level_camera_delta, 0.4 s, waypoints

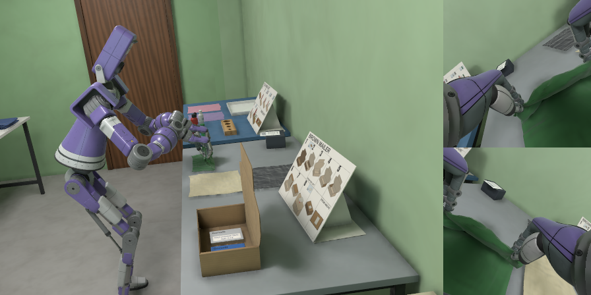R -140 701 1935, 23 97 2, 97 -23 9, 0, tips 15 37 125, 21 50 126, 4 49 125, -12 47 122. L -154 702 2114, 23 97 2, -97 23 -9, 0, tips 15 -38 125, 22 -50 126, 3 -46 125, -13 -47 121. Base. Camera 779, -3 33 95, 100 9 0

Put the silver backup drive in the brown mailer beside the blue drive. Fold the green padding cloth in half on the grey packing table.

R475522498501500492500t504533484i498479490m501491495r500500500 L475521499501500491500t504466483i496521490m502507496r500500500 B500500500
